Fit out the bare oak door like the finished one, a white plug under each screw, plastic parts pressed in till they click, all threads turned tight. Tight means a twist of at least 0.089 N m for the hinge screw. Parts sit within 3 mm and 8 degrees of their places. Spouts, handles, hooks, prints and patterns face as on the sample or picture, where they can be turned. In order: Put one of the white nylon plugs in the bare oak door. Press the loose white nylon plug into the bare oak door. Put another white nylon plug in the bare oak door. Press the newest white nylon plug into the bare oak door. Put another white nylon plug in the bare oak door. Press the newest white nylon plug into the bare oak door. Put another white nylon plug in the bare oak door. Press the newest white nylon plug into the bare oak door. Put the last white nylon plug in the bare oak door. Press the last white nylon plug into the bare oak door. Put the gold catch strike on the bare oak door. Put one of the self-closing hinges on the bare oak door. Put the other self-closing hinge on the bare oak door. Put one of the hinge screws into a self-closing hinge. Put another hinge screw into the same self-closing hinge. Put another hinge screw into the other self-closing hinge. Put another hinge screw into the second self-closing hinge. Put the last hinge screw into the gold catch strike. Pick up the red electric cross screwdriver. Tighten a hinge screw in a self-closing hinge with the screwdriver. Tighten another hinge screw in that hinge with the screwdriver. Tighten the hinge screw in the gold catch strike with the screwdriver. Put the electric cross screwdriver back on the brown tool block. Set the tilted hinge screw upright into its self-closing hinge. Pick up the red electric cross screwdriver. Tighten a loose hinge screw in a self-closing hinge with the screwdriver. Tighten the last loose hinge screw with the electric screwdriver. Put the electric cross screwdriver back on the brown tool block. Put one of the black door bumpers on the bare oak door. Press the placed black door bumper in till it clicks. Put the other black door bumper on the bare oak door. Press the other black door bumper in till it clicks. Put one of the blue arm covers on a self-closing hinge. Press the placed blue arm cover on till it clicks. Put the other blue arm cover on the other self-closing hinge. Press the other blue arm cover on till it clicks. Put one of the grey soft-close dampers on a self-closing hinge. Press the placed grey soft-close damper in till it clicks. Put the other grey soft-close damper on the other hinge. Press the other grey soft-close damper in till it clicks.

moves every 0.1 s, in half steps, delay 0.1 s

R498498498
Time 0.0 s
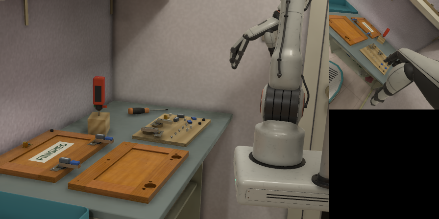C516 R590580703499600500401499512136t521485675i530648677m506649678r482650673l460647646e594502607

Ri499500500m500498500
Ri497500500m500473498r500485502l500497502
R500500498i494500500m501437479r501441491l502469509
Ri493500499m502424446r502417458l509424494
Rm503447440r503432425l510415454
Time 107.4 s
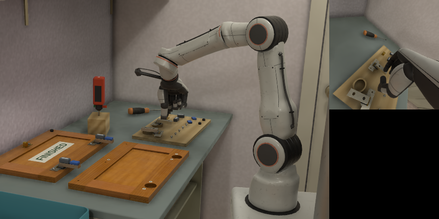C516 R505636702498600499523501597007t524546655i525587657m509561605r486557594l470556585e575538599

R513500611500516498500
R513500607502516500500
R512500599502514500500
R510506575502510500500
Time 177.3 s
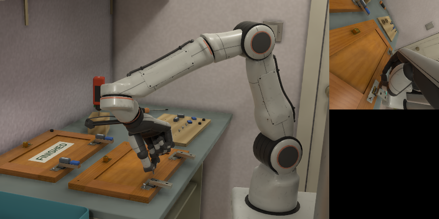C516 R495639576532594491531499595000t524554654i526577657m509562597r486559586l470557578e560541578

R499506484
R500504496
hold
R500500502
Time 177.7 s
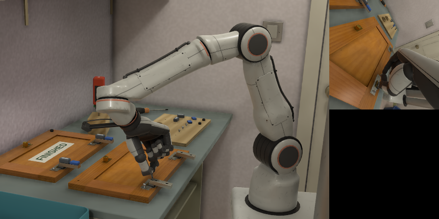C516 R494640571533594489534500594000t524554654i526577657m509562597r486559586l470557578e558543576

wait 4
R502498502
hold
hold
R502498502
hold
Rt501502500i501496498
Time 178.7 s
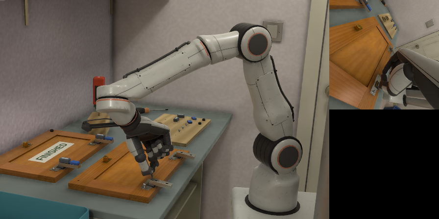C516 R494640571533594488534500594000t524554654i526577657m509562597r486559586l470557578e558542577

hold
hold
R502500498
R499502494
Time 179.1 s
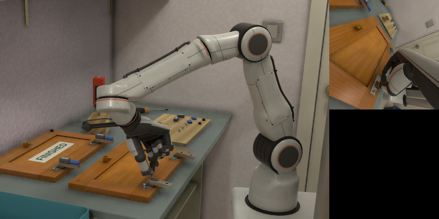C516 R494640571533594488534500594000t525553655i527576657m509562597r486559586l470557578e558542577

R499502492
R499500494
R502502496
hold
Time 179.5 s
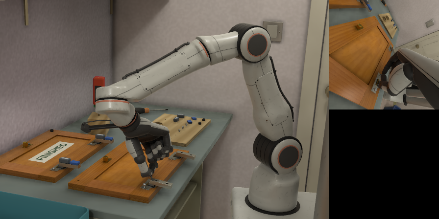C516 R494641569533594488534500594000t525553655i527576657m509562597r486559586l470557578e557543576

R502502502
hold
hold
hold
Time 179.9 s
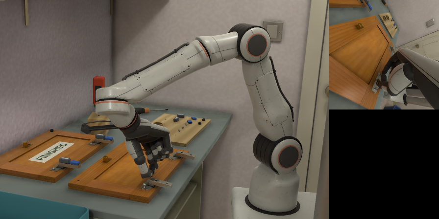C516 R494641569533594488534500594000t525553655i527576657m509562597r486559586l470557578e557543576

R500500500
hold
R500502500
R500504502t500502499i500499500
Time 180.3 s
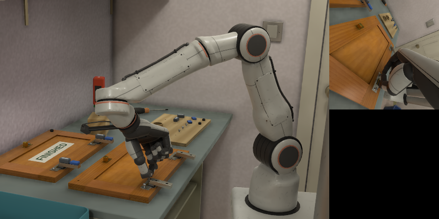C516 R494642569533594488534500594000t525555655i527574656m509562597r486559586l470557578e557543576

R500504502
Rt500502499
Rt500502499
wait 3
R500502500
R500504500
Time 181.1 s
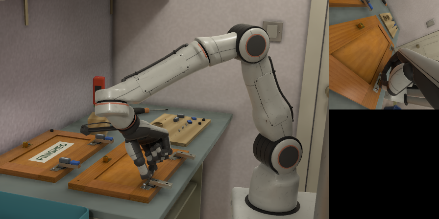C516 R493643569533594488534500594000t525556654i527574656m509562597r486559586l470557578e556543576

hold
R502496502
R502490502
R502490502
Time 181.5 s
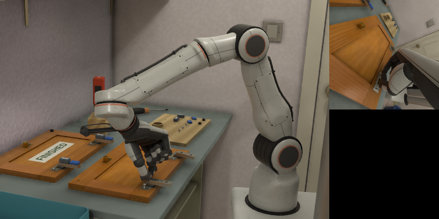C516 R493643569533594488534500594000t525556654i527574656m509562597r486559586l470557578e556543575

hold
hold
hold
R500498502t500501499i500500499m500500501r500500501
R502496502t500498500i499504500m500500503r500500503l500500502
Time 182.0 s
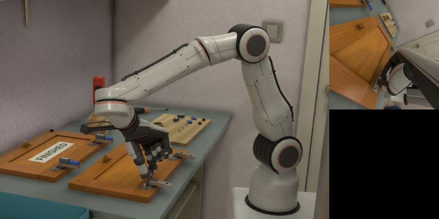C516 R493642569533594488534500594000t525556654i527574656m509562597r486559586l470557578e556543576

R508494499t500494500i499509500r500499506
R514494497t500494501i499509501m500500503r500499507l500499502
Rt500495500m500500503r500499504l500500502
R504498500m500500503l500500502
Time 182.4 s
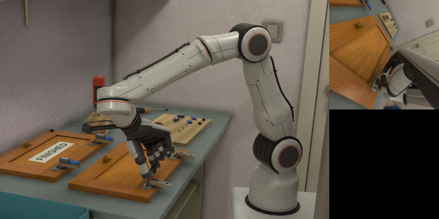C516 R495641569533594488534500594000t525551655i526582656m509562600r486557592l469557580e557543576

Rt500499500m499500503l500500502
Rm499500503l500500502
R502498502
Rl501499501
Rl501499501
R503494506
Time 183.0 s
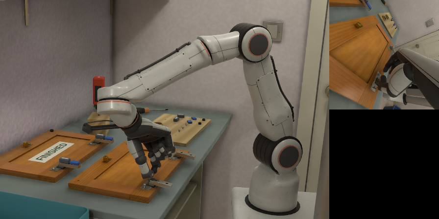C516 R495641569533594488534500594003t524549655i526585657m508561605r486557593l470556584e558543576

R505492514500500502500
R509494535500498502500
R515496559500496500500
R519498583500492500500
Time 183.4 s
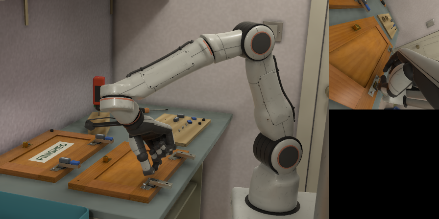C516 R496640574532594489533500594003t524549655i526585657m508561605r486557593l470555584e560542577

R522498596500490500500
R525498604502490500500
R527498604502490502500
R527498606502490502500
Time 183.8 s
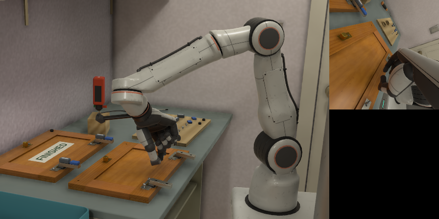C516 R501640594533594490527501596003t524549655i526585657m508561605r486557593l470555584e568539583

R525498604504490500500
R525498604504492500500
R525500604504490500500
R525498606504490502500
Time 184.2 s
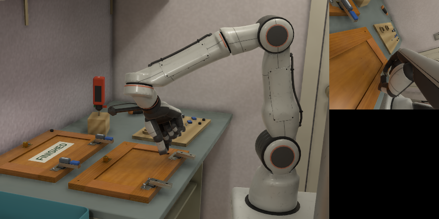C516 R506640617533594492520501598003t525549655i526585657m508561605r486557593l470555584e576537587

R525498604504490502500
R525498604504490500500
R525498604504490500500
R525498606504490500500
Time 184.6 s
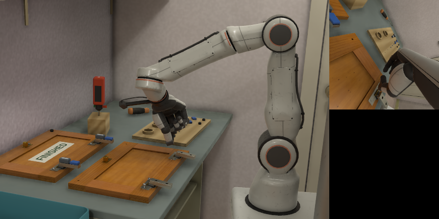C516 R511640639534594494513502599003t525549655i526585657m508561605r486557593l470555584e581537588

R525498604504490502500
R525498604504490502500
R525498604504490500500
R523498606504490500500
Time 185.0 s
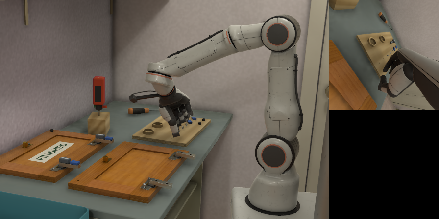C516 R516640662534594496506502600003t525549655i526585657m508561605r486557593l470555584e582537589

R523498604504490500500
R525498602504490500500
R522500594504490500500
R517500577504492502500
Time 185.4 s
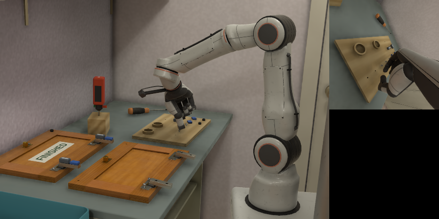C516 R521640684535594498499502600003t525549655i526585657m508561605r486557593l470555584e579537593

R513504555504494502500
R507510530
R503518510
R500512502
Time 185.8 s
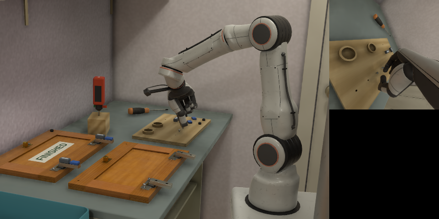C516 R523642694534594500495502600003t525549655i526585657m508561605r486557593l470555584e577538597

R500504500
hold
hold
hold
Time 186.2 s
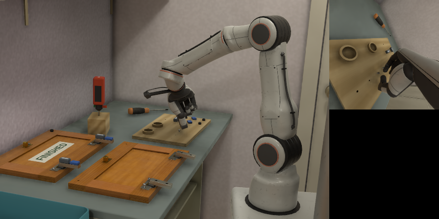C516 R523643695534594501495500600003t525549655i526585657m508561605r486557593l470555584e576538597

hold
R500498498
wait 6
R490504499
R482508498
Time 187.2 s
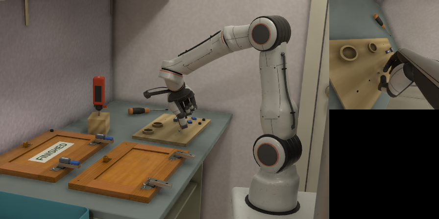C516 R523643694534594501495500600003t525549655i526585657m508561605r486557593l470555584e576538597

R484514497
R490516499
R494510499
hold
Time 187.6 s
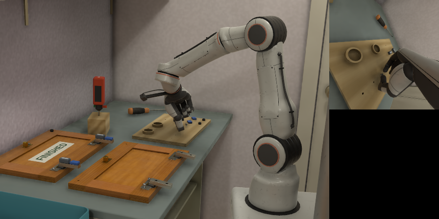C516 R520645694534594501495500600003t525549655i526585657m508561605r486557593l470555584e574539599

R500500500
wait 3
Rt500505500i500495500
hold
Ri500494500
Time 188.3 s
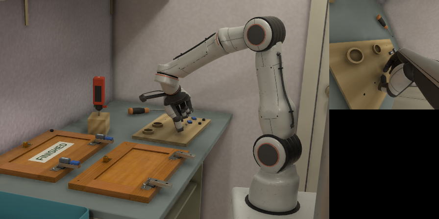C516 R519646694534594501495500600003t525549655i526585657m508561605r486557593l470555584e573539600

Rt500503500i501494500
Rt500503500i501494500
Rt500504500i501495499
Rt500501499i500498498
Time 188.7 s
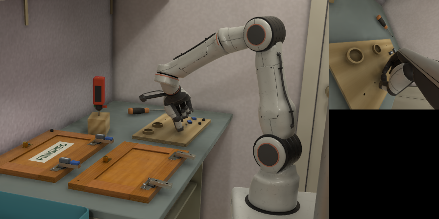C516 R519646694534594501495500600000t524554655i526577658m509561605r486557593l470555584e573539600

Rt500501498i500497498m500500497r500501497l500500498
Rm500500496r500500496l501500496
Rt500503498i500497499m500500495r500500496
Rm500500496r499501496l501501497
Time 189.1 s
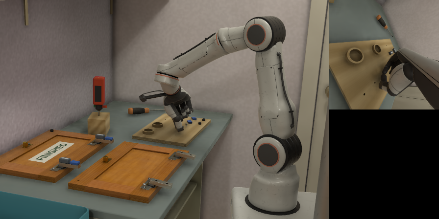C516 R519646694534594501495500600000t524553655i526576657m509562602r486557591l470556582e573539600

R502498498
R502496498t501504499m500501498l500501498
R500492498
R500486500
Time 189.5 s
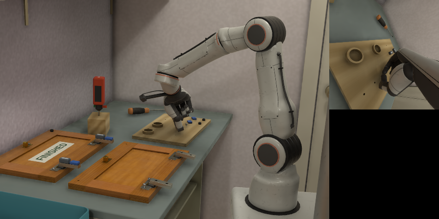C516 R519646694534594501495500600000t524553655i526576657m509562598r486558587l470557579e573539599

R500482500
R502480500
R500476496
R499470492
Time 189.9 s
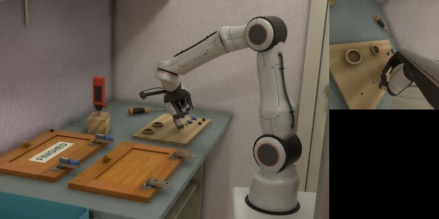C516 R519643694534594501495500600000t524554655i526577657m509563597r486558587l470557578e574538599

R496474480
R495486466500498498500
R491494447500496498500
R486498429500496500500
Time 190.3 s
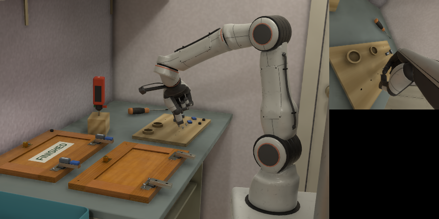C516 R518638690534594502495500600000t524554655i526577657m509563597r486558587l470557578e577538596

R483498413500496500500
R482500401498496500500
R479500393498496500500
R479500391498496500500
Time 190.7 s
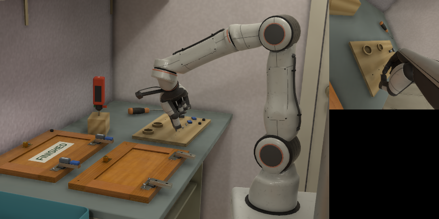C516 R515638672534594504491499600000t524554655i526577657m509563597r486558587l470557578e583537590

R479500393498494500500
R479500391496494500500
R479500395496496498500
R479500395496496498500
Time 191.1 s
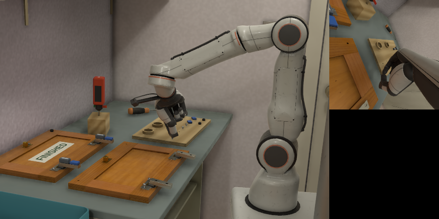C516 R511638652534594506487498599000t524554655i526577657m509563597r486558587l470557578e589537586

R480502401496496498500
R483502413494496501500
R486502431
R490500451496498500500
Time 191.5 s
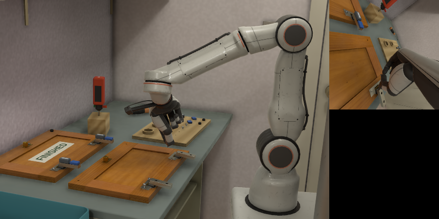C516 R507638629534594507484498599000t524554655i526577657m509563597r486558587l470557578e590537587

R493502468
R497504484
R499506494
hold
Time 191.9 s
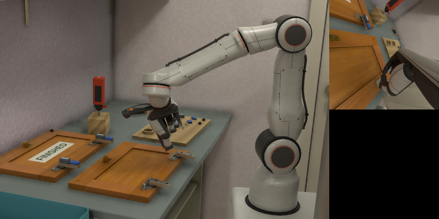C516 R505639621534594507482499598000t524554655i526577657m509563597r486558587l470557578e589537587

hold
hold
hold
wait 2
R506500497
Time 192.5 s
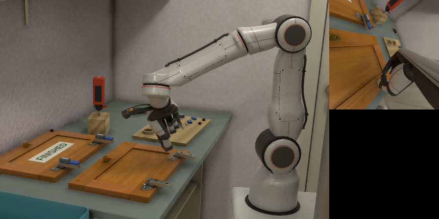C516 R505639621534594506483500598000t524554655i526577657m509563597r486558587l470557578e588537587

R509502491
R517506485
R522508480
R519508482
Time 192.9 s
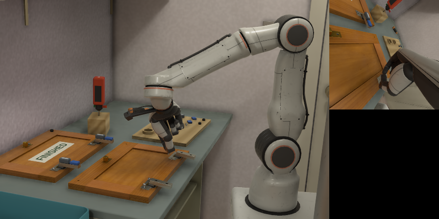C516 R508640618534594506483500598000t524554655i526577657m509563597r486558587l470557578e590537587

R511506489
R506504496
R502502500
hold
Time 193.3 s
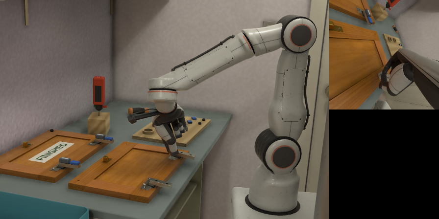C516 R510642616533594506483500598000t524554655i526577657m509563597r486558587l470557578e592537587

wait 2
R502502500
R502504500
R500504500
R500504500
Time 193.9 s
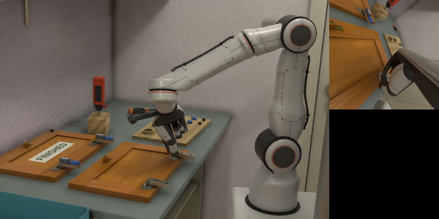C516 R510642616534594506483500598000t524554655i526577657m509563597r486558587l470557578e592537587

R500504500
hold
hold
hold
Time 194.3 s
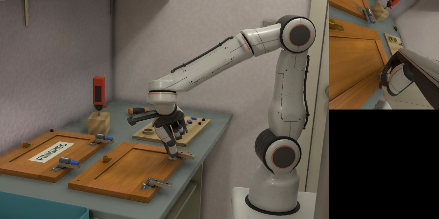C516 R510643616534594506483500598000t524554655i526577657m509563597r486558587l470557578e591537587

R502500502
R502502502
R500504500
hold
R500498500
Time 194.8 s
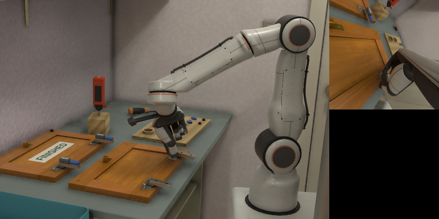C516 R510644616534594506483500599000t524554655i526577658m509563597r486558587l470557578e591537587

R500492500
hold
hold
R502498500i501497499m500500499r500501499
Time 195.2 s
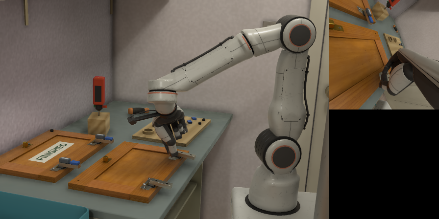C516 R510643616534594506483500598000t525556654i526575657m509563597r486558587l470557578e591537587

hold
Rr500500499
Ri500498499
Ri500499499m500500501r500500501
R500496500t500497500i499504500m500500503r500500503l500500502
R504494502t500494500i499508500m500499507r500501505
R510494503t500493500i499509500m500500507l500500502
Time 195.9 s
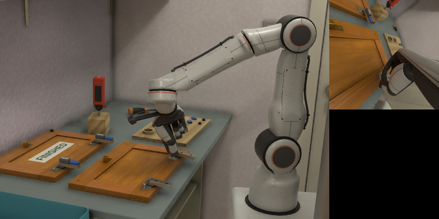C516 R510642616534594506483500598000t525556654i527575657m509562598r486558587l470557579e592537587

R512496503i499506500m500499505r500500503l500500502
Rm500500503r500499502l500500502
Rl500500502
Rr500499502l501500502
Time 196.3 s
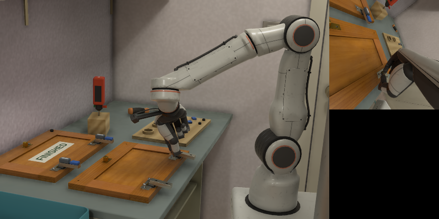C516 R512641616533594506483500598003t525549654i525584657m509561605r486558592l469557582e594537587

hold
Rr500499501l501499501
hold
R500494502l500499501
R502486502
R503484514500502500500
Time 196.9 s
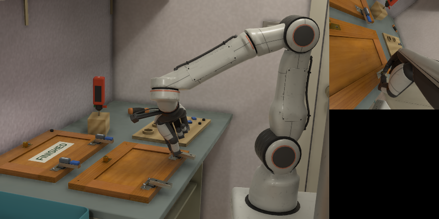C516 R512641616534594506483500598003t525549654i525584657m509562606r486557594l470556584e594537587

R507490536500504500500
R511496559500506500500
R515498583500510500500
R518500599500512500500
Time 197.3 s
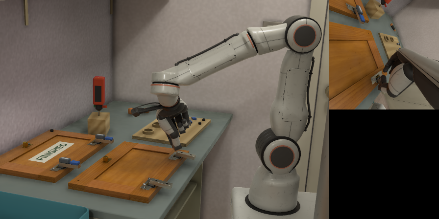C516 R513639625534594504486500599003t525549654i525584657m509562606r486557594l469555585e596537587

R521500605502512500500
R521498607502512502500
R519498607504512502500
R519500607504512500500
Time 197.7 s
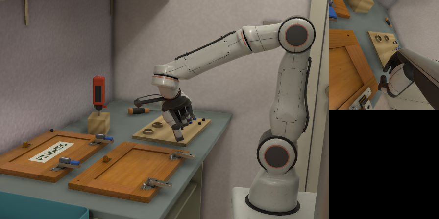C516 R517639647534594499496502600003t525549654i525584657m509562606r486557594l469555585e593537585

R519498607504512500500
R521498607504512500500
R521500605504512500500
R519500607504512500500
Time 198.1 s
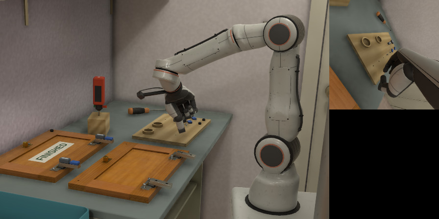C516 R521639670534594496505502600003t525549654i525584657m509562606r486557594l469555585e585537588

R519498607504512500500
R519498603504512500500
R518500597504512500500
R515502583504510500500
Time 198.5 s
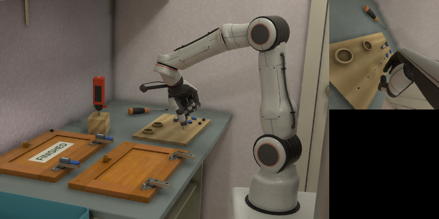C516 R524639689533594493513502599003t525549654i525584657m509562606r486557594l469555585e576538597

R511506561504506500500
R507514536504504500500
R503522514
R500520502504500500500
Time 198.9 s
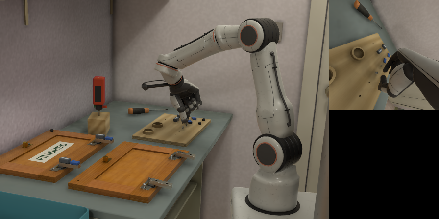C516 R527641704533594492520502598003t525549654i525584657m509562606r486557594l469555585e570540606

hold
hold
hold
hold
hold
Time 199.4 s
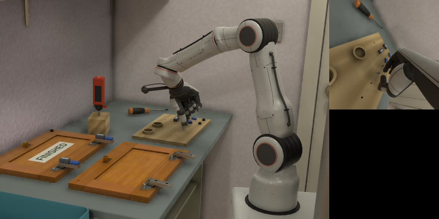C516 R527643704533594493519500598003t525549654i525584657m509562606r486557594l469555585e569541606

hold
R490504501
R482508504
R484514503
R490516501
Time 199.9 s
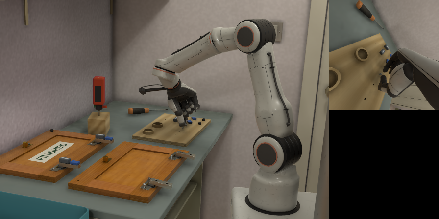C516 R524644704534594493519500598003t525549654i525584657m509562606r486557594l469555585e568541607

R494510501
hold
hold
hold
Rt500505500i501495500
